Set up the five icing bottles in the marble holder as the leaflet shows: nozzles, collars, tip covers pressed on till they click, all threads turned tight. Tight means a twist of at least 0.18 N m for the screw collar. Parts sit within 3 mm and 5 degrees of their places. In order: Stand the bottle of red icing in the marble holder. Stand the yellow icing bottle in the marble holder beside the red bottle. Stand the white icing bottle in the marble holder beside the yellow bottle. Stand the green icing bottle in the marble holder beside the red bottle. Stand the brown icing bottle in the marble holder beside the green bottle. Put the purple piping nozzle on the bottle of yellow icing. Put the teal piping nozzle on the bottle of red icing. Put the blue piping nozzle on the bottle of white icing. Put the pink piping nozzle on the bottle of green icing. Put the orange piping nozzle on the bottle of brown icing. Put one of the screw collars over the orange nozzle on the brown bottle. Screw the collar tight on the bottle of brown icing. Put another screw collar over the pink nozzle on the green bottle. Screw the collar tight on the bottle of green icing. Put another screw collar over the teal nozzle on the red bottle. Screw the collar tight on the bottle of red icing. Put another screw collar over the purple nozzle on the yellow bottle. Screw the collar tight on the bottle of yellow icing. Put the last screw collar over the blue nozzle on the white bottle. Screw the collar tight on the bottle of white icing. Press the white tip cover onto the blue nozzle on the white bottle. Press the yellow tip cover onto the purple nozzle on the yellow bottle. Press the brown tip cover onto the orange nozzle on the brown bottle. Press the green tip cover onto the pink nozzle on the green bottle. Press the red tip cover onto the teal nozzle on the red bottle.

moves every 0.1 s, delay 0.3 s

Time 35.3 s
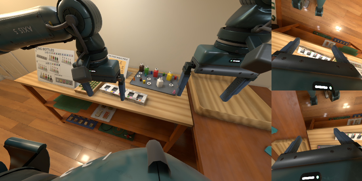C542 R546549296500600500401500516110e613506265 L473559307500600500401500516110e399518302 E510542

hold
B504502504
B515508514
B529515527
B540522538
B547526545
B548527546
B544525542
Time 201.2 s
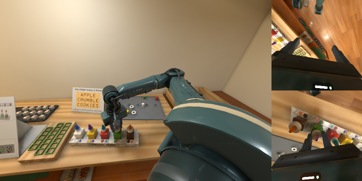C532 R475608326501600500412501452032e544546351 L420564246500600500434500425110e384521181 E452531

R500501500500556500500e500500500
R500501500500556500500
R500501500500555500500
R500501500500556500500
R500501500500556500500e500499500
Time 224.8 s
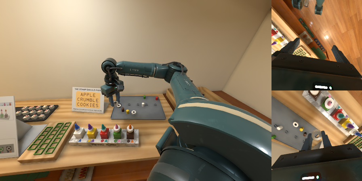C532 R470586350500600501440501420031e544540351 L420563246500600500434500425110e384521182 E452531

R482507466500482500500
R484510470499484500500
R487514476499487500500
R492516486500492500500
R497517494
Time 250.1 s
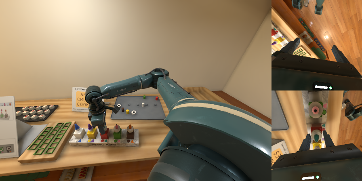C532 R457608326500600500520500402041e527547351 L420563246500600500434500425110e384521181 E452531

hold
hold
R500500500499519500500
R500500500499539500500
R500500500500547500500
R500500500500546500500
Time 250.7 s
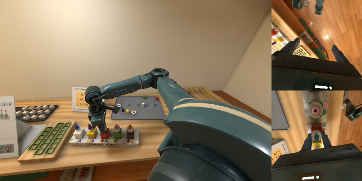C532 R457609326500600501517501401032e527546351 L420563246500600500434500425110e384521181 E452531

R500500499500546500500
R500500499499547500500
R500500499499547500500
R499500499499546500500
R499500499499546500500e499497500
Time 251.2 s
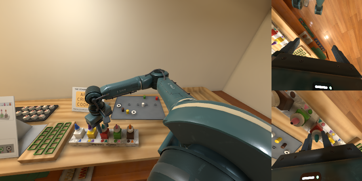C532 R457609326500600501444501417032e527548351 L420563246500600500434500425110e384521181 E452531

R499500499500544501500
R499500499500533501500
R499500500499520501500
R499500500499513501500
R499500500500512501500
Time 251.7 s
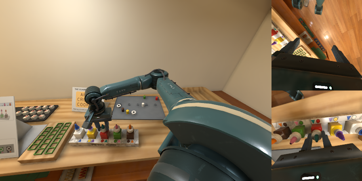C532 R457609326501600501400501493032e527548351 L420563246500600500434500425110e384521181 E452531

R499500500500512501500
R499500500500512501500
R499500500500512500500
R499500500500512500500
R499500500500512501500
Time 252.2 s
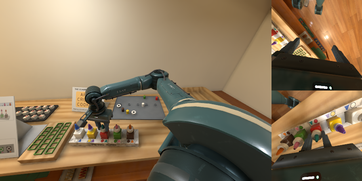C532 R457609326501600500402501519032e527548351 L420563246500600500434500425110e384521181 E452531

R499500500500512501500
R499500500500509501500
R499500500500506501500
R500500500500499500500
hold
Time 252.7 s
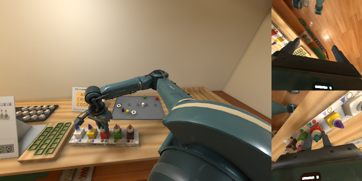C532 R457609326501600500408501539032e527549351 L420563246500600500434500425110e384521181 E452531

R500500500500499500500
hold
hold
R500500500500500500512
hold
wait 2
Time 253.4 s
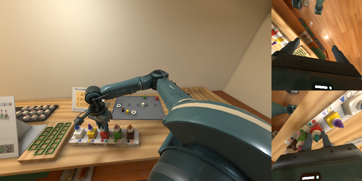C532 R457609326501600500408500539032e527549351 L420563246500600500434500425110e384521181 E452531

hold
hold
R500489500
R500477500500500500503
R502472502
R505475505500502500500
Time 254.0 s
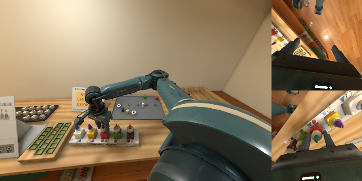C532 R457609326501600500408500539044e527549351 L420563246500600500434500425110e384521181 E452531

R511480514500504500500
R517484522500506500500
R524488531500509500500
R528491536500511500500
R528495536500510499500
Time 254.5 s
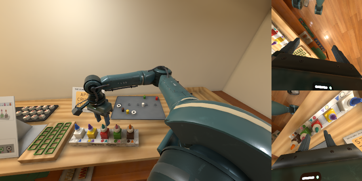C532 R459597328500600500409500541047e530544352 L420563246500600500434500425110e384521182 E452531

R525498531500509499500
R520505525500507500500
R517511521500506500500
R516512521501506500500
R518509524501507500500
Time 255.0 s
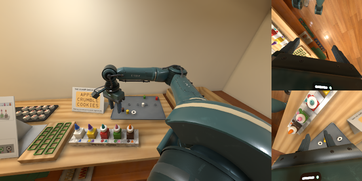C532 R473592346501600500418501557047e547543351 L420563246500600500434500425110e384521181 E452531

R523509529500508500500e519500495
R527512534500510500497e520500494
R529519537500511500500e519502494
R527527534500510500500
R520531526501507500503
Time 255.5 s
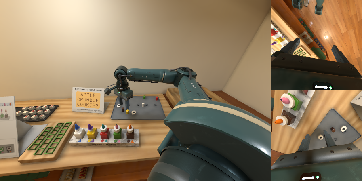C532 R482597357501600500425500566047e557545348 L420563246500600500434500425110e384521181 E452531

R513533517501505500500
R506528509
R502521503
R501512501
hold
